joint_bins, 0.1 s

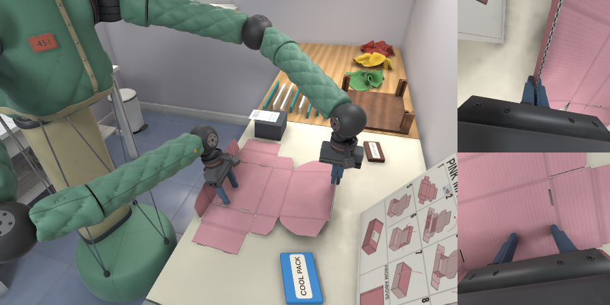R joints 58 20 -88 104 39 -80 70, 680 116 18, 34 9 -94, 26 -96 0, 68. L joints 73 35 -87 68 79 -78 -41, 954 287 77, 0 0 -100, -96 -27 0, 2. Torso joints 783. Base. Camera 1113 -410 699, -50 62 -61, 80 59 -6

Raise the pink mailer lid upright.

128 128 128 128 128 128 128 159 130 130 128 133 129 125 131 0 128 128 128 128
